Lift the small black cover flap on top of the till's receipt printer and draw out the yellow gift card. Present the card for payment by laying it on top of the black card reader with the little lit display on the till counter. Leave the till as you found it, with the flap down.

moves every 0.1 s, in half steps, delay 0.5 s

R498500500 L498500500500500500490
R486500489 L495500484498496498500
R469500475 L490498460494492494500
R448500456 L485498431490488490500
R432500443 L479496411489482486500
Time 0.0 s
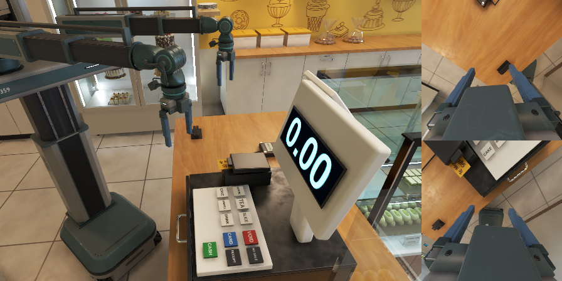C534 R470611419499600500436499423080e447548430 L513611540500600500436500423080e487548542

R422500435 L478494401489480484500
R420500433 L478492397489480482500
R422500433 L478492399489480482500
R424500435500500500500 L478490401489480482500
R424500435 L480488401491480482500
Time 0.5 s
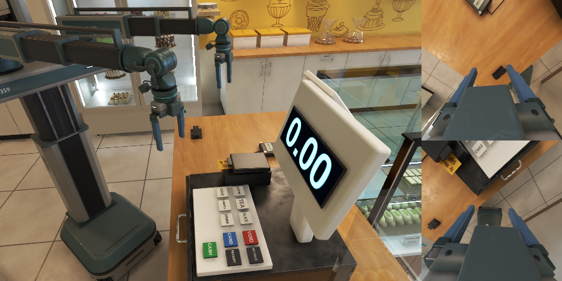C534 R462611412499600500436499423080e442548425 L511611529506600496442500419070e483548537

R422500435 L480486401491480482500
R422500433 L480484401493480480500
R422500435 L478484403493480480500
R422500435 L480482403493482482500
R422500435 L480480405493482480500
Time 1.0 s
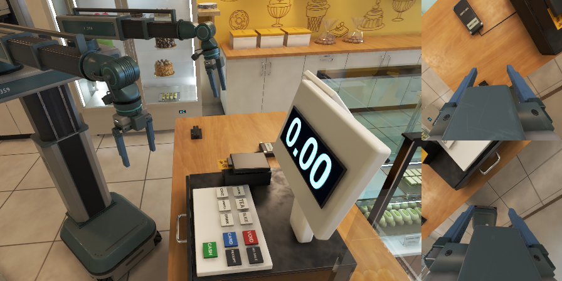C534 R444611397500600500436500423080e424548411 L506609505522597490456500410070e468548519

R434500443 L480480403495480480500
R450500456 L480478405497480480500
R469500473 L482478405497482480500
R486500489 L481476407497482480500
L481474407497482480500
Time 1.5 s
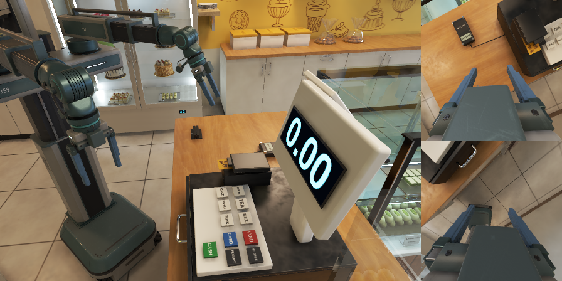C534 R421611377500600501436500423080e406548396 L501605476542590489475500403070e454548497

L479474407499480480500
L479472407499480480500
L479472407499482480500
L483474419501484484500
L486480439500488488500
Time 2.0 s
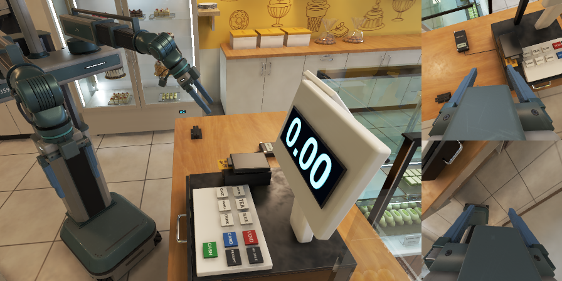C534 R412611369500600500436500423080e396548387 L496599450559580496493500400070e441548472

L491486466500492492500
L496494488
hold
hold
hold
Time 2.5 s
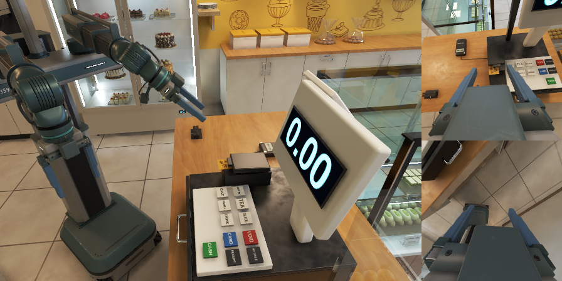C534 R412611369499600500436500423080e396548387 L491592426571570507509500400070e432548444

L498498502
R498500502
hold
R498500504
hold
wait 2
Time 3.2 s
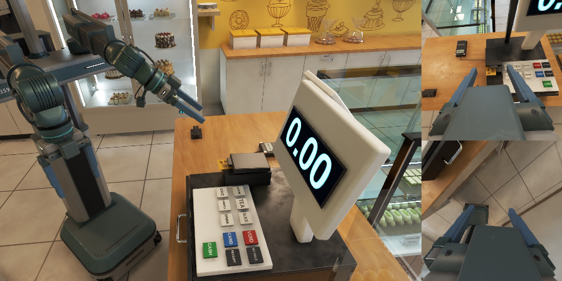C534 R412611369499600500436500423080e396548387 L491591423573568509512500401070e430548438

L500500502
R498506500e498508500 L500506502e500508502
R498518500e498520500 L498518502e500520502
R498534502e498534500 L498532502e498534502
R500544502e500542502 L498544502e502542500
R500554502e500546500 L500554502e504546500
R500560502e500546500 L500558502e508546500
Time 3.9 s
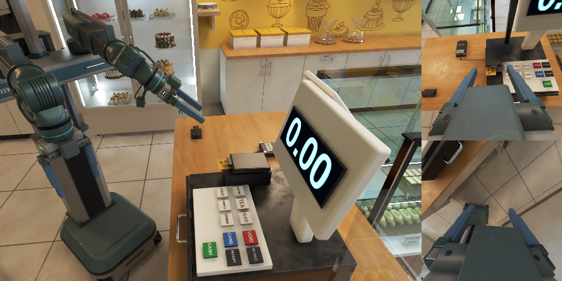C534 R412611369499600500436500423080e396548388 L491591423573568509512500401070e430548438

R498556502e498544500 L500554500e504544500
R498558502e498544500 L498552500e500544500
R498558500e500544500 L498552502e500544500
R500556500e500544500 L498550502e500544502
R500558502e500544500 L498550502e500544502
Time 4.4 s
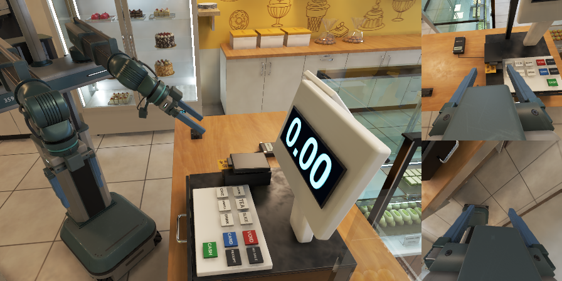C534 R412621369499600500436500423080e396557388 L491601423572569508512500401070e430557438

R500558502e498544500 L498550500e500544500
R498556502e498544500 L498548502e500544500
R498558502e498544500 L500550502e500544500
R498556502e498544500 L500550502e502544500
R500552500e500544500 L500546502e498544500
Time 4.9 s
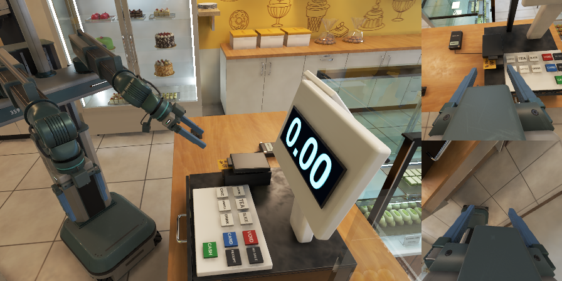C534 R412634369499600500436500423080e396570388 L491614423572569508512500401070e431570438

R500542500e500542500 L498534502e494542500
R500524502e500526500 L498520500e494526500
hold
hold
hold
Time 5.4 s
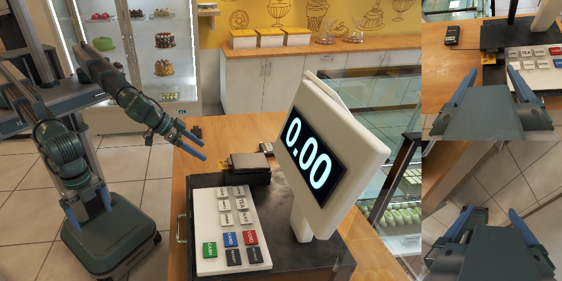C534 R412646369499600500436500423080e396582388 L491627423572569508512500401070e431582438

hold
L524510503500502506486
L552522504497502514500
L574532505497502520500
L578534505497504524500
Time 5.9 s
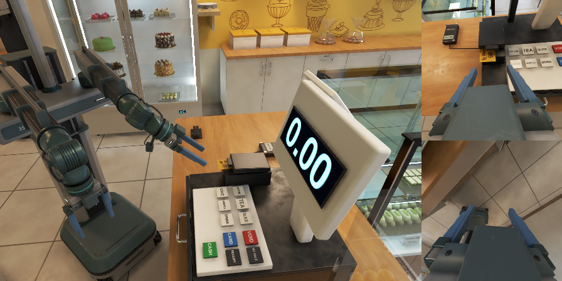C534 R412650369499600500436500423080e396588388 L491630423573568509512500401070e430588438

L566528504497504520500
L548520504497502516500
L524510503
L510502502500500502482
L502498502
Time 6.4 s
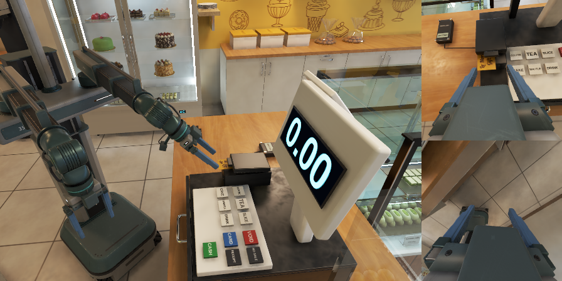C534 R412650369499600500436500423080e396588388 L502635424565576507510500401065e442588439

hold
R498500500 L502500500
hold
hold
hold
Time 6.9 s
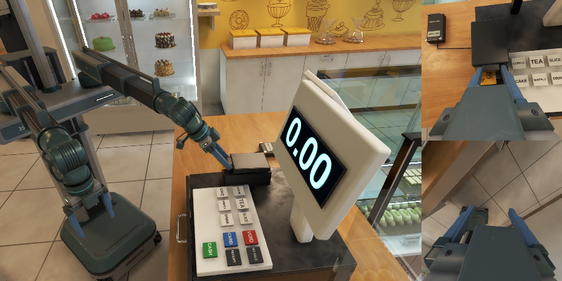C534 R412650369499600500436500423080e396588388 L511639425557582505509500400040e457588439

L502488500500500490500
L504474500501500480500
L508460500503500472500
L512448500503500466500
L518440501503500462500
L524436501501502462500
L532434501501502462500
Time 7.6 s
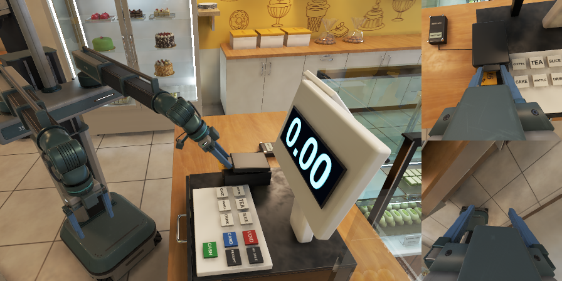C534 R412650369499600500436500423080e396588388 L512637425561579506509500400040e457588439

L542432504503500462500
L556432504503500464500
L566436504501502468500
L564448504501502474500
L554464504501500482500
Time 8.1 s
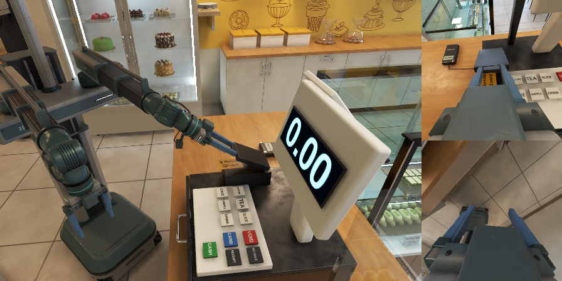C534 R412650369499600500436500423080e396588388 L516623425582557507509500400040e448588439

L536478501500500490500
L520488499500502494530
L508492498
L504496498
hold
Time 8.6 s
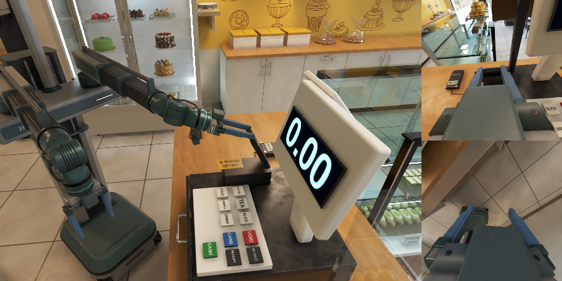C534 R412650369499600500436500423080e396588388 L531608427594533509509500400040e453588439

hold
hold
hold
hold
L498498502
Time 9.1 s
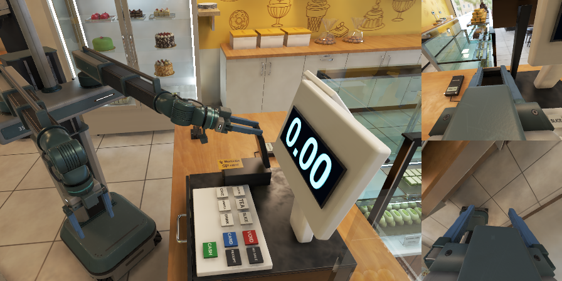C534 R412650369499600500436500423080e396588388 L536606427595529509509501400041e458588439

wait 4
L498498502
hold
hold
L474498501
L448502498
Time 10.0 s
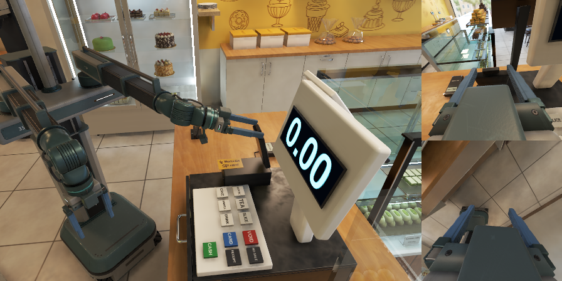C534 R412650369499600500436500423080e396588388 L535606427595529509509500400070e458588439

L430514497498500508500
L428530499497500516500
L428548501497500524500
L432560501497500530500
L442566504499500534500
L454566504499500536500
L462564507497500536500
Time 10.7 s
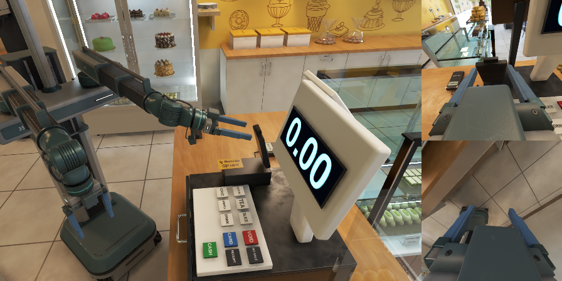C534 R412650369499600500436500423080e396588388 L526607426595531508509500400070e450588439

L468560509497500536500
L472558509497500536500
L478552507497500534500
L484540507497500528500
L488528506499500520500
